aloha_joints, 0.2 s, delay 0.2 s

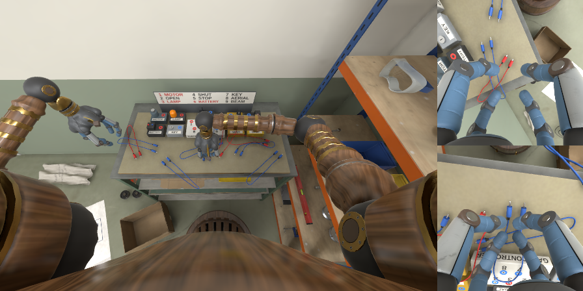R joints 22 59 -101 104 58 -88 33, 520 61 113, -1 0 -100, 62 79 -1, 22, tips 0 -22 176, 19 0 175, 0 19 175, -19 0 175. L joints 91 67 -86 110 81 -99 35, 515 528 283, -2 -21 -98, -95 -30 8, 58, tips 0 39 179, 39 0 179, 0 -39 179, -39 0 179. Torso joints 571. Base. Head 0 60. Camera 104 3 918, 50 0 -87, 0 -100 0
[1.593, 1.169, -1.497, 1.913, 1.417, -1.725, 0.619, 0.30, 0.000, 0.039, 0.179, 0.039, 0.000, 0.179, 0.000, -0.039, 0.179, -0.039, 0.000, 0.179, 0.391, 1.034, -1.758, 1.814, 1.012, -1.539, 0.576, 0.11, 0.000, -0.022, 0.176, 0.019, 0.000, 0.175, 0.000, 0.019, 0.175, -0.019, 0.000, 0.175, 0.571, 0.000, 0.000, 0.000, -0.001, 1.047]

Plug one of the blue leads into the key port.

[1.494, 1.013, -1.494, 1.872, 1.517, -1.631, 0.527, 0.30, 0.000, 0.039, 0.179, 0.039, 0.000, 0.179, 0.000, -0.039, 0.179, -0.039, 0.000, 0.179, 0.398, 1.006, -1.767, 1.785, 0.975, -1.521, 0.637, 0.17, 0.000, -0.027, 0.179, 0.027, 0.000, 0.179, 0.000, 0.027, 0.179, -0.027, 0.000, 0.179, 0.572, 0.000, 0.000, 0.000, 0.001, 1.048]
